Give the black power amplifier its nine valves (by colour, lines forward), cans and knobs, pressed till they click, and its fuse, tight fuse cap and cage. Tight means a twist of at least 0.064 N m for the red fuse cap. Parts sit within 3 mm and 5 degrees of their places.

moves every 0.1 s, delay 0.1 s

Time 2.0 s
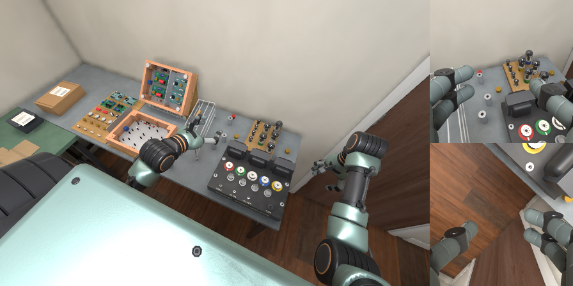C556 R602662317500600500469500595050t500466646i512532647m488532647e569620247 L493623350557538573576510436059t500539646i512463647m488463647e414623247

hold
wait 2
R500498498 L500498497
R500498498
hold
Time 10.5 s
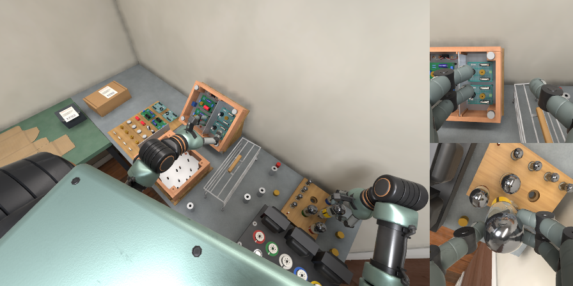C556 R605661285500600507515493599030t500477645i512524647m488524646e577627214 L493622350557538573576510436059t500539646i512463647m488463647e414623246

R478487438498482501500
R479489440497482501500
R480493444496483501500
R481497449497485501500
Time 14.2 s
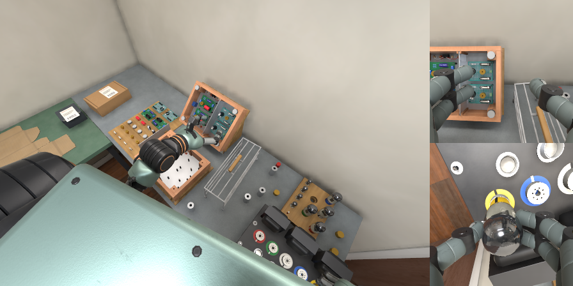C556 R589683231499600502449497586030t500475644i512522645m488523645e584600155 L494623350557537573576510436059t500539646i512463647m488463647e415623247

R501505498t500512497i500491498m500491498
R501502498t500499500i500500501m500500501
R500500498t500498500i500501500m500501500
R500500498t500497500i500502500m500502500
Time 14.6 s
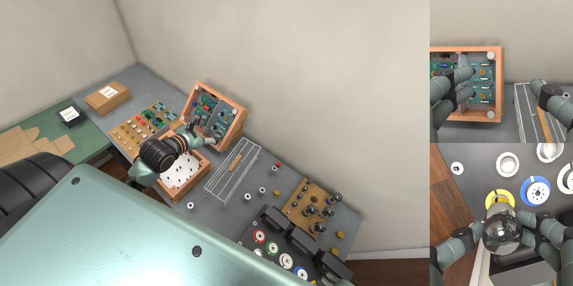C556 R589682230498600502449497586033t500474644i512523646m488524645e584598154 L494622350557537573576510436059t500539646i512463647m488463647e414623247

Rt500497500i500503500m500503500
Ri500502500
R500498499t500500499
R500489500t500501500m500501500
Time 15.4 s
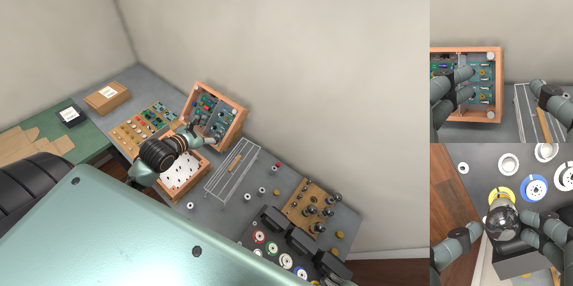C556 R589676230500600501449499586039t500471644i512527646m488528645e592593154 L493622350557538573576510436059t500539646i512463647m488463647e414623247

R512493517499504500500t500495501i500506500m500505501
R519500529500508499500t500494501m500505501
R523503539500511499500m500504501
R526505548500513500500i500502501
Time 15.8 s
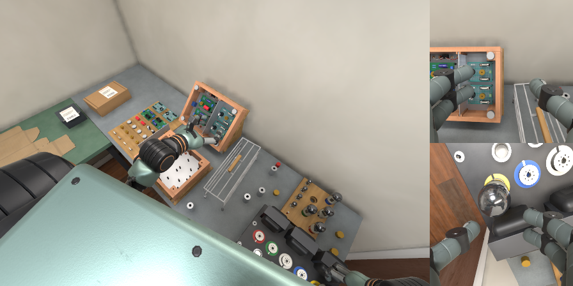C556 R593672236500600500454500589047t500467645i512532646m488532646e594597159 L493622350557538573576510436059t500539646i512463647m488463647e414623247

R527507552500513500500
R529508556500514500500
R530508558500515500500
R531508559501516499500
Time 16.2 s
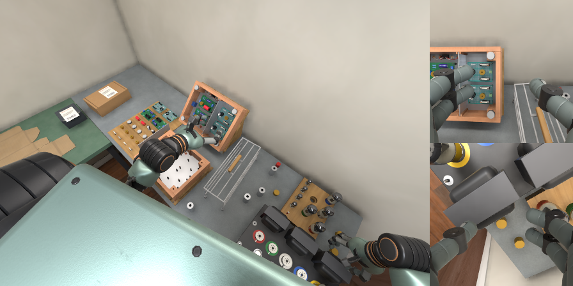C556 R605675257500600499472500596051t500465645i512534647m488534647e585618181 L493622350557538573576510436059t500539646i512463647m488463647e414623247

R531508559501516499500
R530508557500515499500
R531507557500515499500
R529507554501515499500
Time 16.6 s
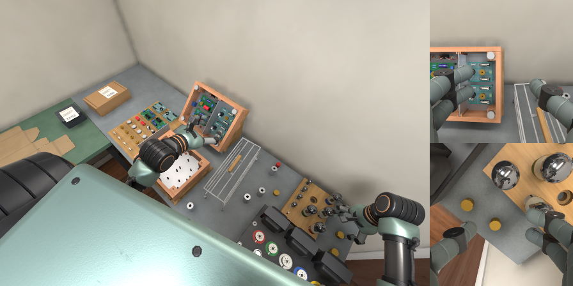C556 R617679282499600499494501600051t500465645i512534647m488534647e583625211 L493622350557538573576510436059t500539646i512463647m488463647e414623247

R527507549501514499500
R524507542501512499500
R521507535501510498500
R514507525501507499500
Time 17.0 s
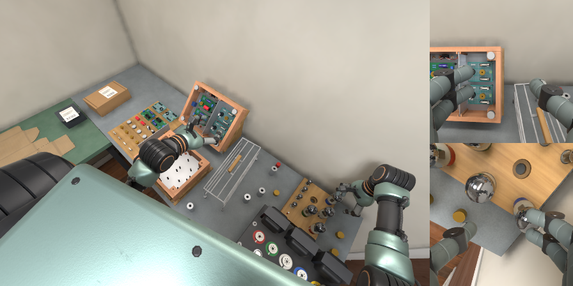C556 R628682303499600499514501599051t500465645i512534647m488534647e587619235 L493622350557538573576510436059t500539646i512463647m488463647e414623246

R509505516501505499500
R504502507
R501500501
hold
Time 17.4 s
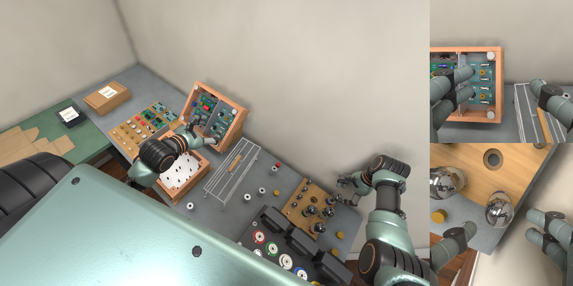C556 R633685311500600500521500598051t500465645i512534647m488534647e589613245 L493622350557538573576510436059t500539646i512463647m488463647e414623246

R500499498500500500500
hold
hold
R498504497
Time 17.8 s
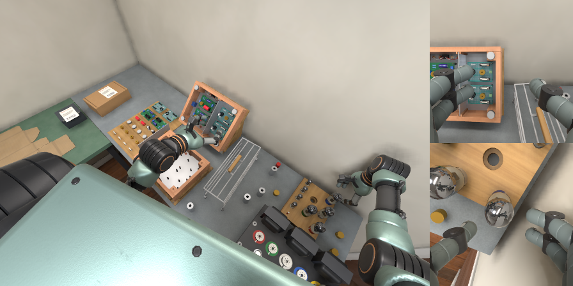C556 R633685311500600500521500598051t500465645i512534647m488534647e589613246 L493622350557538573576510436059t500539646i512463647m488463647e414623246

R497510494
R497517495
R499520498
R500520499
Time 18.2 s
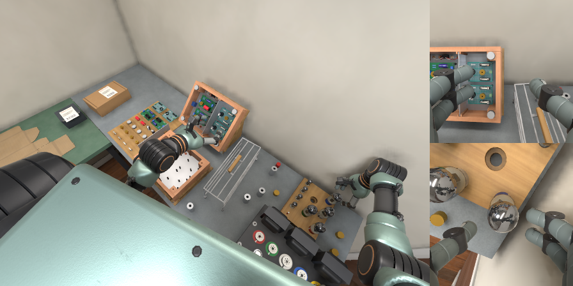C556 R632689310500600500521500598051t500465645i512534647m488534647e589613245 L493622350557538573576510436059t500539646i512463647m488463647e414623246

R500516499t500504501i500495500m500496500
R500510499m500495500
R499506499t500505500i500494500m500495500
Rt500506500i500494500m500495500
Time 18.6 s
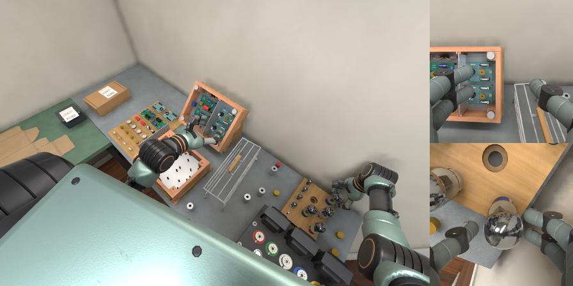C556 R632696309500600500521500598046t500468646i512531647m488531647e589611248 L493622350557538573576510436059t500539646i512463647m488463647e414623246

Rt500506500i500494500m500495500
R500499499t500506500i500494500m500495500
Rt500501500i500499500m500495500
Rt500509497i500493498m500494498
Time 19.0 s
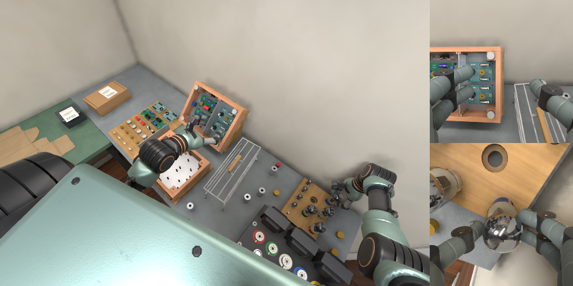C556 R632697310500600500521500598035t500473646i512525647m488526647e589611248 L493622350557538573576510436059t500539646i512463647m488463647e414623246

Rt500525490i500481493m500482494
Rt500538480i500470487m500471488
Rt500541477i500467485m500468486
Ri500466485m500467486
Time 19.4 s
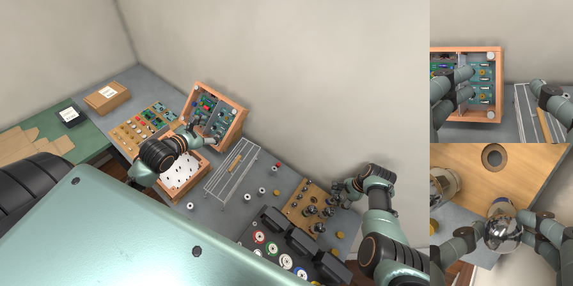C556 R632697310500600500521500598031t500476645i512524647m488525646e589611248 L493622350557538573576510436059t500539646i512463647m488463647e414623246

Rt500539478
hold
hold
R499489499
R499478498
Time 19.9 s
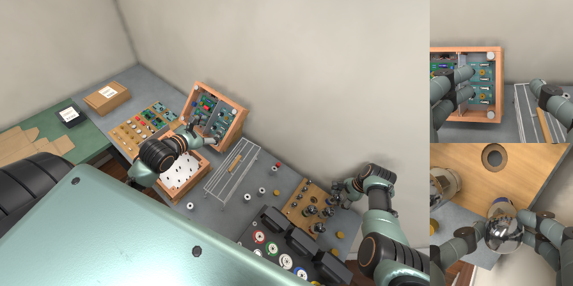C556 R632697310500600500521500598030t500477645i512524646m488524646e589611248 L493622350557538573576510436059t500539646i512463647m488463647e414623246

R499469496500499499500
R499466492500496499500
R498462484500491499500
R496463476499485499500
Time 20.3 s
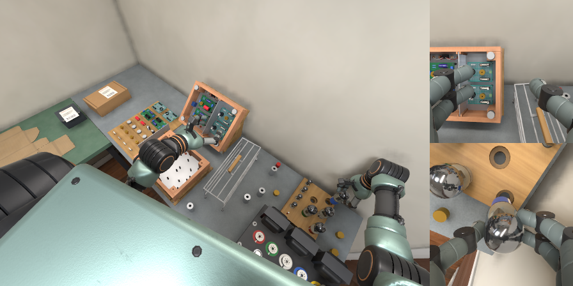C556 R632684308501600500517500598030t500477645i512524646m488524646e588615242 L493622350557538573576510436059t500539646i512463647m488463647e414623246

R493464468499480498500
R488466463499477498500
R481469458499473499500
R474471456499470501500
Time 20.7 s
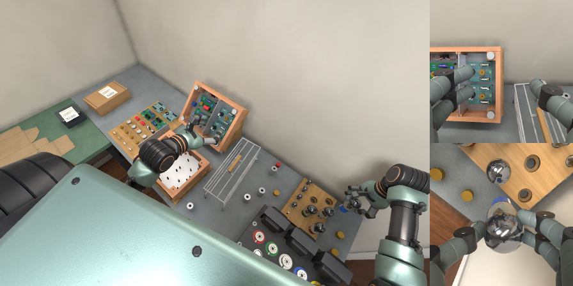C556 R629670294504600500488501599030t500477644i512524646m488524646e588621227 L493622350557538573576510436059t500539646i512463647m488463647e414623246

R466475453499468502500
R460479453499467502500
R455481452499466502500
R453483453499465503500
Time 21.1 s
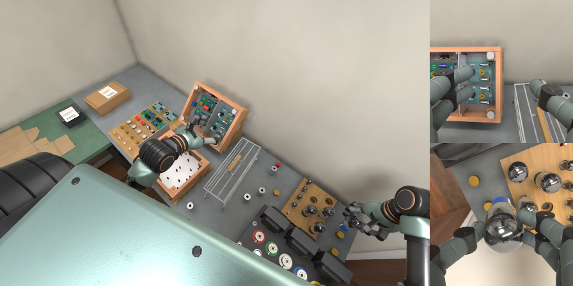C556 R614660275503600500445501583030t500477644i512524646m488524646e589622205 L493622350557538573576510436059t500539646i512463647m488463647e414623246

R452487453499465503500
R453491455499466503500
R455498458499467503500
R458507463499468503500
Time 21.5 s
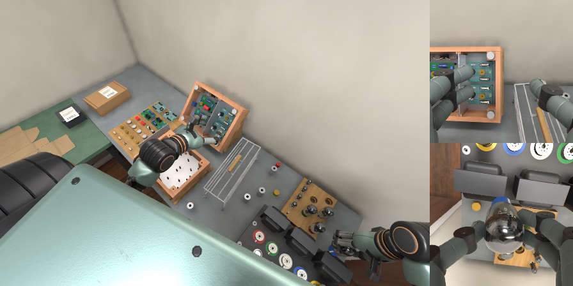C556 R595656256500600500412500547030t500477644i512524646m488524646e589617182 L493622350557538573576510436059t500539646i512463647m488463647e414623247

R463520468500471502500
R468529473501474501500
R476533479501479501500
R483532486501484501500
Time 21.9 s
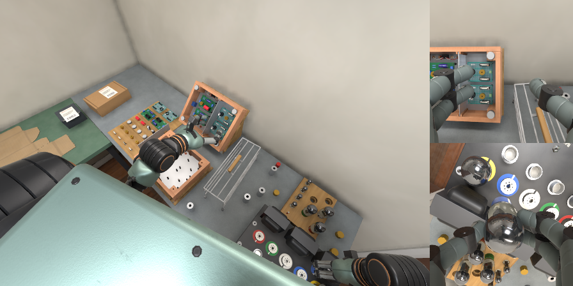C556 R581665244498600500400498509030t500477644i512524646m488524646e574615167 L493622350557538573576510436059t500539646i512463647m488463647e414623247

R491527492500490500500
R496520496500495500500
R498510499500498500500
hold
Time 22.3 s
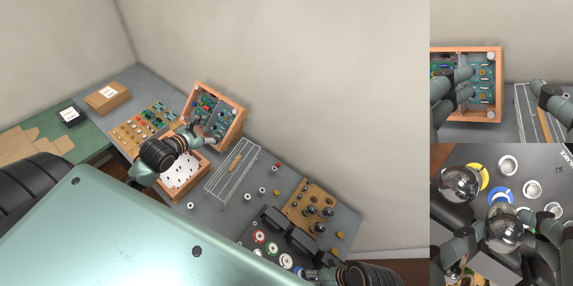C556 R577675240497600499400497496030t500477644i512524646m488524646e560616164 L494622350557538573576510436059t500539646i512463647m488463647e414623247

R500499500
hold
hold
R500501500501500500500
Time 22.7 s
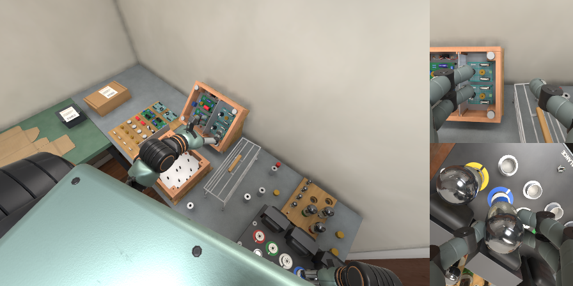C556 R577675241497600499400497496030t500477644i512524646m488524646e559616164 L493622350557538573576510436059t500539646i512463647m488463647e414623247

R501504500501501500500
R501506499
R500507499
R499507500
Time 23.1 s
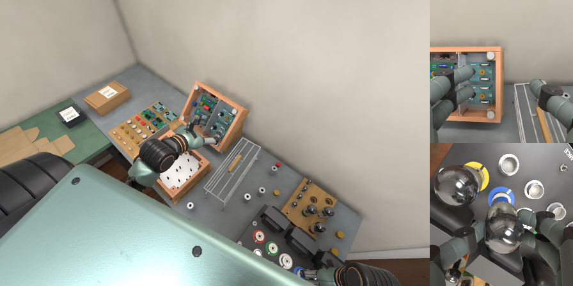C556 R578677241497600500400497497030t500477644i512524646m488524646e559616164 L493622350557538573576510436059t500539646i512463647m488463647e414623247

R499506500
R500507500
R500509499
R500510500t500538479i500466484m500467485
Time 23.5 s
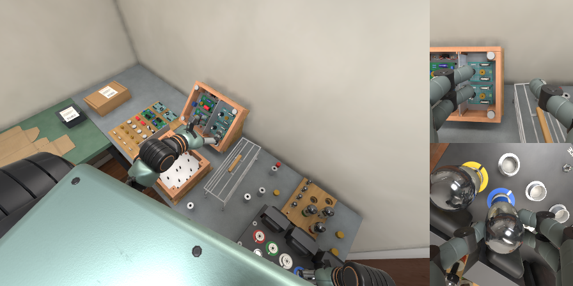C556 R578680241497600500400497497030t500477644i512524646m488525646e558616164 L494622350557538573576510436059t500539646i512463647m488463647e414623247

R500511499
R500513499
R500515498t500539478i500467486m500468486
R500514499
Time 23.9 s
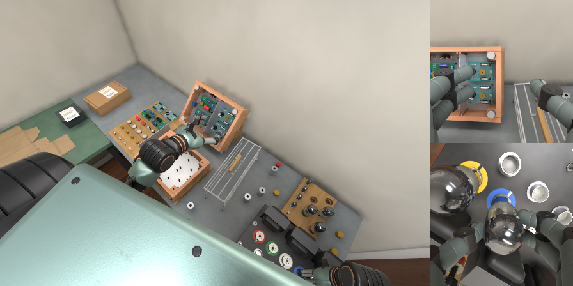C556 R578682241498600501400498496030t500477644i512524646m488524646e557617165 L494622350557537573576510436059t500539646i512463647m488463647e415623247

R501516499
hold
hold
hold
R500510499t500521492i500482495m500483495
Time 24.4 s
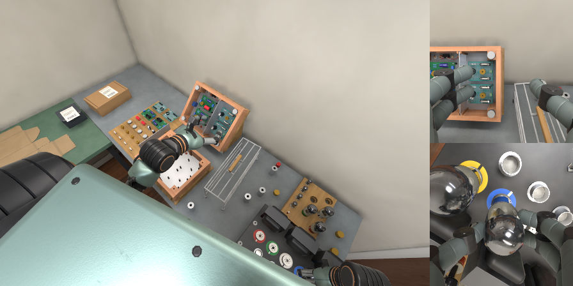C556 R579683241498600501400498496030t500477644i512524646m488524645e557617166 L494622351557537573576510436059t500539646i512463647m488463647e415623247

R500505499t500499500i500499500m500499500
R501502500t500499500i500501500m500501500
R501500500t500498500i500502500m500502500
Rt500498500i500503500m500503500
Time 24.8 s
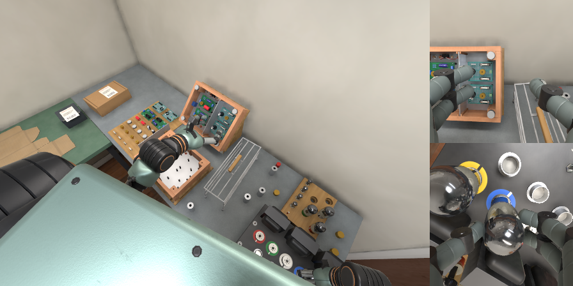C556 R578682241497600500400497497035t500474644i512526646m488526646e556617165 L494622350557538573576510436059t500539646i512463647m488463647e414623247

Rt500497500i500503500m500503500
R500499499
R500497500i500502500
R499490500500500499500t500498501i500502500m500501500
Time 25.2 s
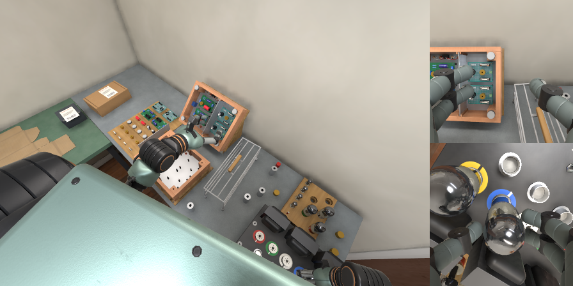C556 R578682241497600500400497497041t500472644i512529646m488529646e557617165 L494622350557537573576510436059t500539646i512463647m488463647e414623247

R499483500500500498500t500497501m500501500
R499477499500500498500t500497501
R500475500500501498500m500501501
R503481505500506499500
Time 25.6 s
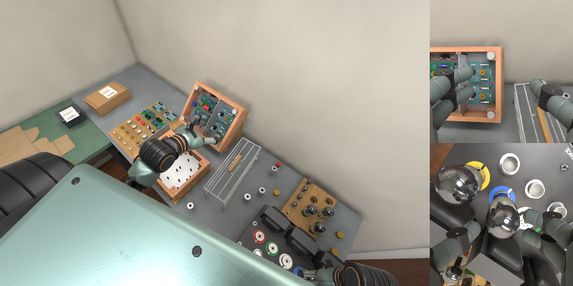C556 R578675241500600501400500497045t500469645i512531646m488530646e557616164 L494622350557538573576510436059t500539646i512463647m488463647e414623247

R507489511500512500500t500496500i500503500m500503500
R512496520500521501500m500503500
R517500527500528501500
R523504533500534500500
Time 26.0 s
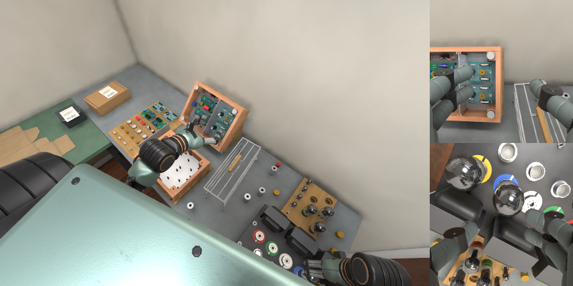C556 R581671247500600501402500519050t500465645i512533646m488533647e561618168 L494622350557538573576510436059t500539646i512463647m488463647e414623247

R527507536500538500500
R529508538500541500500
R530509539500542500500
R530509539500542500500
